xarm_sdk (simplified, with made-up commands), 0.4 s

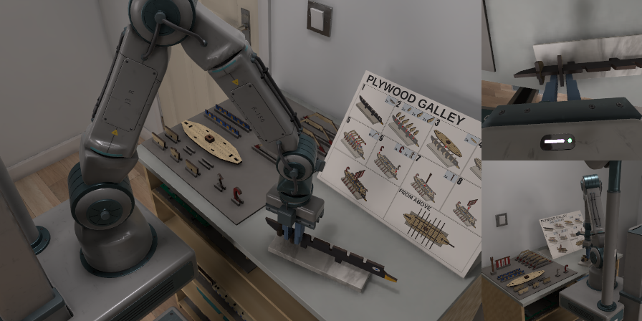R 348 -243 59, 0 1 -100, 25 -97 -1, 14. Base. Camera -158 -674 840, 50 58 -65, 73 -68 -5
arm.set_servo_cartesian([348.0, -242.8, 59.2, -179.4, -0.2, 14.6])
arm.set_gripper_position(109)
base.move(0.0, 0.0, 0.0)

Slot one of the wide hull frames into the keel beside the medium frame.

arm.set_servo_cartesian([350.0, -226.3, 101.5, -179.4, -0.2, 16.6])
arm.set_gripper_position(171)
base.move(0.1, 0.0, 0.0)
